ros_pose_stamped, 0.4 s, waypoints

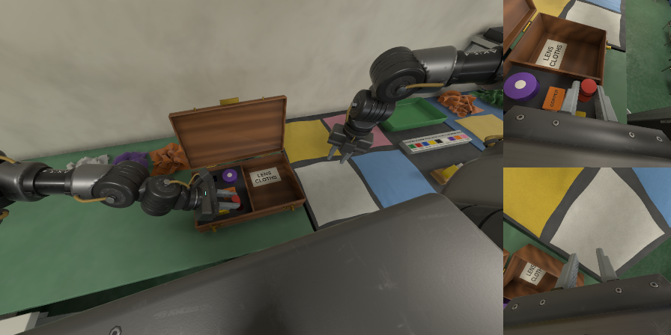R 374 -410 146, 0 0 -100, -67 -75 0, 32. L 338 -31 117, -2 -79 -62, -100 3 0, 27. Base. Camera 119 -23 611, 54 -16 -83, -29 -96 0
right_pose: {position: {x: 0.3739, y: -0.4098, z: 0.1461}, orientation: {x: -0.935, y: 0.356, z: 0.002, w: 0.001}}
right_gripper: {position: 0.0320}
left_pose: {position: {x: 0.3378, y: -0.0308, z: 0.1175}, orientation: {x: 0.625, y: -0.647, z: 0.305, w: 0.312}}
left_gripper: {position: 0.0266}
base: {forward: 0.0000, left: 0.0000, turn_left: 0.000}

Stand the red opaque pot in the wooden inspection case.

right_pose: {position: {x: 0.3739, y: -0.4088, z: 0.1464}, orientation: {x: -0.935, y: 0.356, z: 0.002, w: 0.001}}
left_pose: {position: {x: 0.3367, y: -0.0376, z: 0.0920}, orientation: {x: 0.625, y: -0.646, z: 0.307, w: 0.312}}
left_gripper: {position: 0.0002}
base: {forward: 0.0001, left: 0.0000, turn_left: 0.000}
